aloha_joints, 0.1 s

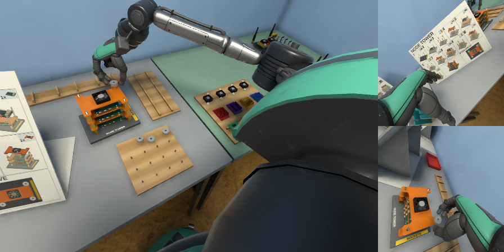R joints 62 59 -51 98 78 -61 -8, 566 -242 122, 2 1 -100, 79 61 2, 28, tips 15 25 124, 24 69 125, 6 68 125, -10 40 64, -22 40 58. L joints 59 116 -50 127 116 -48 -17, 383 371 213, 0 0 -100, -88 48 0, 96, tips 15 12 123, 21 -106 124, 4 -106 125, -13 -107 122, -28 -104 102. Torso joints 237. Base. Head -46 46. Camera 112 -58 483, 38 -50 -78, -71 -70 10
[1.030, 2.023, -0.879, 2.208, 2.016, -0.840, -0.304, 1.00, 0.015, 0.012, 0.123, 0.021, -0.106, 0.124, 0.004, -0.106, 0.125, -0.013, -0.107, 0.122, -0.028, -0.104, 0.102, 1.076, 1.038, -0.885, 1.704, 1.364, -1.071, -0.136, 0.30, 0.015, 0.025, 0.124, 0.024, 0.069, 0.125, 0.006, 0.068, 0.125, -0.010, 0.040, 0.064, -0.022, 0.040, 0.058, 0.237, 0.000, 0.000, 0.000, -0.799, 0.804]

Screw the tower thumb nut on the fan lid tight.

[1.030, 2.023, -0.878, 2.208, 2.016, -0.840, -0.303, 1.00, 0.015, 0.012, 0.123, 0.021, -0.106, 0.124, 0.004, -0.106, 0.125, -0.013, -0.107, 0.122, -0.028, -0.104, 0.102, 1.075, 1.035, -0.884, 1.698, 1.377, -1.073, -0.161, 0.29, 0.015, 0.025, 0.124, 0.024, 0.069, 0.125, 0.006, 0.069, 0.125, -0.010, 0.040, 0.066, -0.021, 0.039, 0.059, 0.237, 0.000, 0.000, 0.000, -0.799, 0.804]
